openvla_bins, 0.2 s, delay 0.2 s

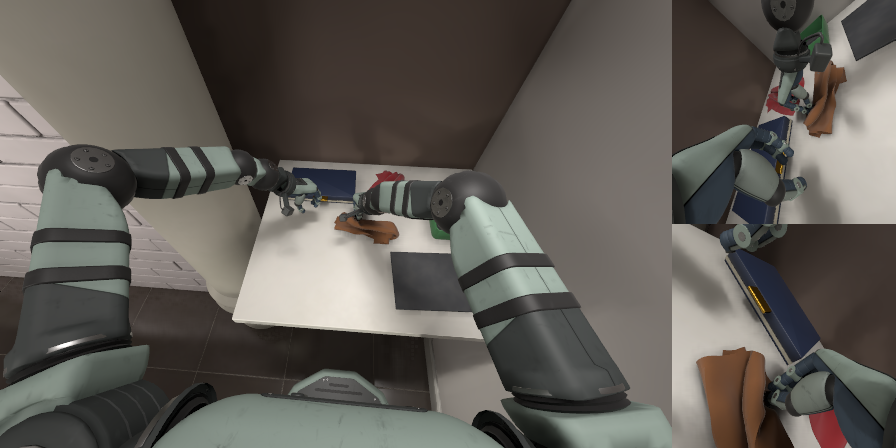R 72 -29 827, -1 58 81, -16 -80 58, 0, tips 12 32 105, 20 41 105, 5 42 106, -8 34 50. L -80 -51 747, 0 58 82, -77 52 -36, 27, tips 13 -20 104, 20 -59 105, 5 -59 105, -8 -33 56. Base. Head 5 54. Camera 670, 0 -58 -81

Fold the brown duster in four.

128 126 126 128 128 128 0 128 128 128 128 128 128 128 128 128 128 128 128 128 128 128 128 128 128 85 128 128 128 128 128 128 128 128 128 128 128 128 128 128 128 128 128
